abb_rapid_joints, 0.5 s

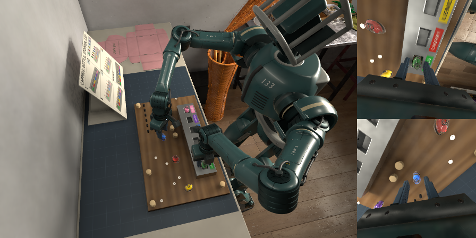R joints 99 13 -112 82 -78 72 -76, 491 -28 69, 0 0 -100, 63 78 0, 38. L joints 110 41 -124 126 -90 65 -10, 350 156 64, 1 0 -100, -100 1 -1, 36. Torso joints 369. Base. Camera 551 572 914, -14 -61 -78, -98 22 0
T_ROB_R: MoveAbsJ [99.3,12.8,-111.9,81.8,-77.7,72.2,-75.7], vmax, fine, tool0;
T_ROB_R: g_MoveTo 38.2;
T_ROB_L: MoveAbsJ [110.3,41.3,-123.9,126.3,-89.7,64.8,-9.8], vmax, fine, tool0;
T_ROB_L: g_MoveTo 36.2;
Set_torso [369.1];
Set_base [0.0,0.0,0.0];

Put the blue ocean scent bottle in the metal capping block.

T_ROB_R: MoveAbsJ [98.1,12.0,-114.4,81.1,-78.0,69.3,-75.2], vmax, fine, tool0;
T_ROB_R: g_MoveTo 2.0;
T_ROB_L: MoveAbsJ [111.3,41.8,-123.1,126.5,-88.1,65.8,-10.5], vmax, fine, tool0;
T_ROB_L: g_MoveTo 38.2;
Set_base [-0.1,-0.1,0.0];
